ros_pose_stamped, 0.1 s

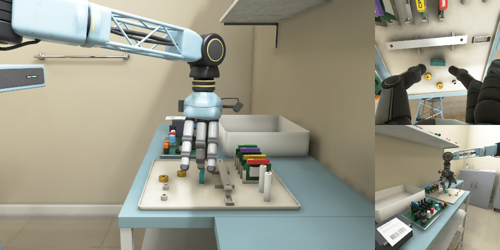R 776 -58 72, -1 -3 -100, -1 -100 3, 54, tips 0 -40 176, 30 123 159, 0 38 178, -30 125 157. Camera 830 -856 321, -12 97 -20, 99 12 0
pose: {position: {x: 0.7757, y: -0.0584, z: 0.0719}, orientation: {x: 1.000, y: -0.005, z: -0.003, w: 0.013}}
gripper: {position: 0.0543}
thumb: {thumb_x: 0.0000, thumb_y: -0.0400, thumb_z: 0.1758}
index: {index_x: 0.0303, index_y: 0.1228, index_z: 0.1588}
middle: {middle_x: 0.0000, middle_y: 0.0377, middle_z: 0.1781}
ring: {ring_x: -0.0303, ring_y: 0.1245, ring_z: 0.1570}

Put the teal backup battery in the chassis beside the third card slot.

pose: {position: {x: 0.7768, y: -0.0610, z: 0.0688}, orientation: {x: 1.000, y: -0.006, z: -0.001, w: 0.014}}
gripper: {position: 0.0551}
thumb: {thumb_x: 0.0000, thumb_y: -0.0408, thumb_z: 0.1757}
index: {index_x: 0.0303, index_y: 0.1253, index_z: 0.1563}
middle: {middle_x: 0.0000, middle_y: 0.0378, middle_z: 0.1781}
ring: {ring_x: -0.0303, ring_y: 0.1247, ring_z: 0.1568}
